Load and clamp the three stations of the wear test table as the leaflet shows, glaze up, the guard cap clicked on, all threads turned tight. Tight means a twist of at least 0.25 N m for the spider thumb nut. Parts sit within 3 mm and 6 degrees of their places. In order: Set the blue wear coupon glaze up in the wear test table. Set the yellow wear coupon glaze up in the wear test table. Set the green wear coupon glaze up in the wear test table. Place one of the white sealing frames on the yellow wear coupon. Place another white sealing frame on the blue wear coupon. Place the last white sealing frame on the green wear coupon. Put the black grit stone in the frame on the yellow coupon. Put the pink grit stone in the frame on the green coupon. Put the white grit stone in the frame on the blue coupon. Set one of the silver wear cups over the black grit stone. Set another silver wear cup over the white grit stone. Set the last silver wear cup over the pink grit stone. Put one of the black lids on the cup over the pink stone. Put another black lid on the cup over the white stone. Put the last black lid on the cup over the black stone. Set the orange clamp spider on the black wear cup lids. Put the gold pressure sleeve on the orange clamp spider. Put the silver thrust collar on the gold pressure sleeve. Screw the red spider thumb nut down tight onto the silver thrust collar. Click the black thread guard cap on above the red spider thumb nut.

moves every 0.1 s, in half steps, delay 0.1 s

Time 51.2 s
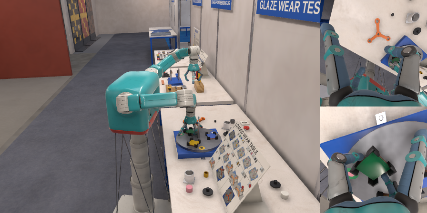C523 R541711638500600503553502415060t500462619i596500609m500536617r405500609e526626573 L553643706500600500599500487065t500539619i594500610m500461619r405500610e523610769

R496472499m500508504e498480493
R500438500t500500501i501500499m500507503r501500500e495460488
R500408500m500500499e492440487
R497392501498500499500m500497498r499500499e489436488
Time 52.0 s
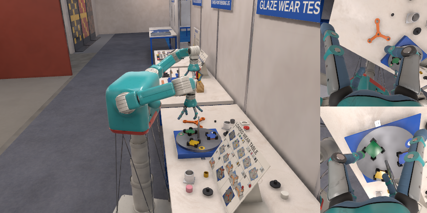C523 R541679638500600502553501416066t500460620i595500610m500540620r406500611e523608570 L553643706500600500599500487065t500539619i594500610m500461619r405500610e523610769

R499438502498500499500
R499462502
hold
R498496499r498500498
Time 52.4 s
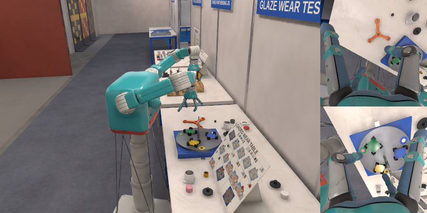C523 R541668638500600501553500415065t500461620i595500610m500539620r407500611e520601569 L553643706500600500599500487065t500539619i594500610m500461619r405500610e523610769

R498498499
hold
Rr498500498 B500500497
B498500489
Rr496500496 B496500476
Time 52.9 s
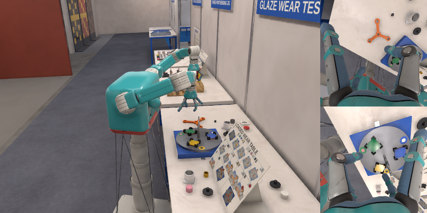C523 R541668638500600500553500415065t500461620i595500610m500539620r408500612e520601569 L553643706500600500599500487065t500539619i594500610m500461619r405500610e523610769

B495500463
R496496499 Li503500497 B493499453
R500498498 L502498499 B491497443
B490496433
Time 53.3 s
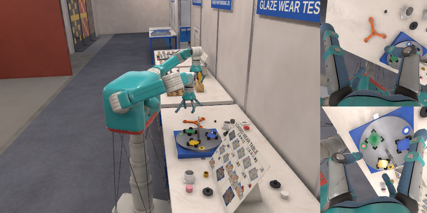C523 R537668630500600500544500410065t500461620i595500610m500539620r408500612e511601565 L557643696500600500597500476065t500539619i594500610m500461619r405500610e533610763

L498498498 B490495425
R498498500 B489493419
L500498498 B488491414
R498498500 B489489408
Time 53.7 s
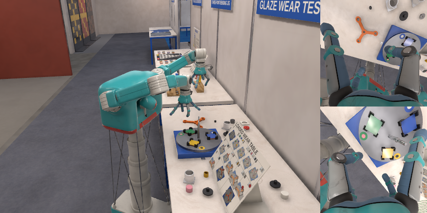C523 R529668618500600501526501404065t500461620i595500610m500539620r408500612e493601559 L561643679500600500591500459065t500539619i594500610m500461619r405500610e550611750

B490487407
B491485411
L500498500 B492483414
B493481425
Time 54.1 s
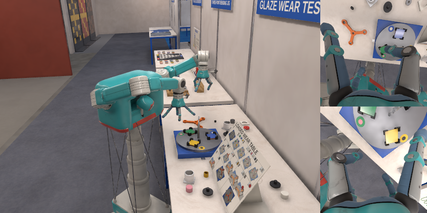C523 R518668605500600500505500400065t500461620i595500610m500539620r408500612e470601555 L563643658500600500580500440065t500539619i594500610m500461619r405500610e566611730

B494479439
B496477450
B497475467
L501498502 B498474484
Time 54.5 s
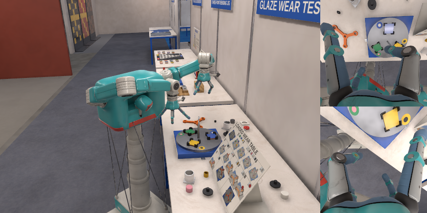C523 R510668597500600500491500400065t500461620i595500610m500539620r408500612e454601555 L562643643500600500571500429065t500539619i594500610m500461619r405500610e577611712

R500496506 B500473487
B502472482
R499498498 B504471478
L500500496 B506471471
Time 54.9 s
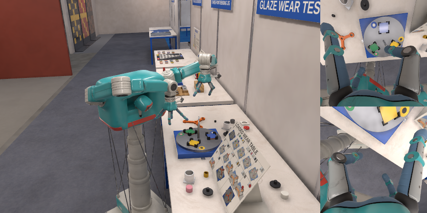C523 R507668592500600500483500401065t500461620i595500610m500539620r408500612e448601554 L562643634500600500565500424065t500539619i595500610m500461619r405500610e581610703

B508470466
B509469461
B510467455
L498498497 B511465449
